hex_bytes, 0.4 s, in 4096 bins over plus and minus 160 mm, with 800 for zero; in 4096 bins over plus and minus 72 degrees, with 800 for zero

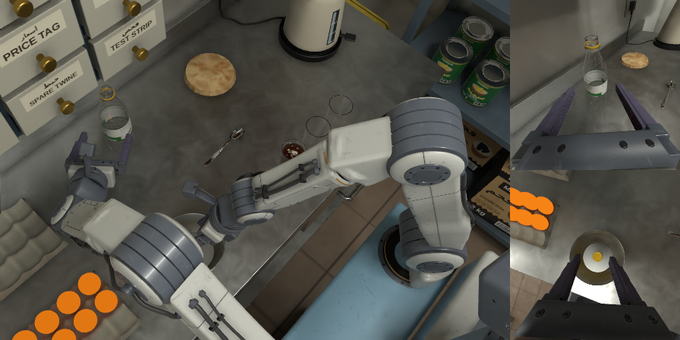R -42 938 341, -41 91 8, 47 13 87, 54. L -238 902 535, 0 42 91, 100 0 0, 80. Camera 1929, 7 88 46, 100 -8 0

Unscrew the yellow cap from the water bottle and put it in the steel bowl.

87D7CF6D183D8868083E88028027AC800800800000
